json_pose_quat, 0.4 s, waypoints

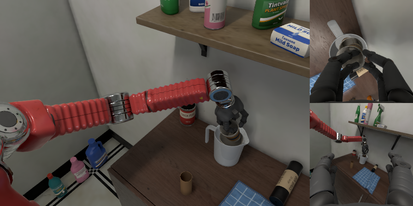R 373 -110 1304, 20 98 -7, 95 -18 26, 126, tips 18 -74 147, 18 74 147, -18 74 147, -18 -74 147. L 621 507 1055, 37 16 -91, 84 37 40, 5, tips 19 9 146, 18 -12 146, -18 -12 146, -18 10 146. Camera 359 -85 1721, -3 75 -66, 100 -4 -9
{"right": {"position": [0.373, -0.110, 1.304], "rotation": [0.358, -0.504, -0.531, -0.580], "gripper": 0.126, "thumb": [0.018, -0.074, 0.147], "index": [0.018, 0.074, 0.147], "middle": [-0.018, 0.074, 0.147], "ring": [-0.018, -0.074, 0.147]}, "left": {"position": [0.621, 0.507, 1.055], "rotation": [0.113, 0.536, 0.819, 0.173], "gripper": 0.005, "thumb": [0.019, 0.009, 0.146], "index": [0.018, -0.012, 0.146], "middle": [-0.018, -0.012, 0.146], "ring": [-0.018, 0.010, 0.146]}}

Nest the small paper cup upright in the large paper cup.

{"left": {"position": [0.626, 0.509, 1.019], "rotation": [0.109, 0.537, 0.820, 0.166], "gripper": 0.002, "thumb": [0.019, 0.008, 0.146], "index": [0.018, -0.010, 0.146], "middle": [-0.018, -0.011, 0.146], "ring": [-0.018, 0.008, 0.146]}}
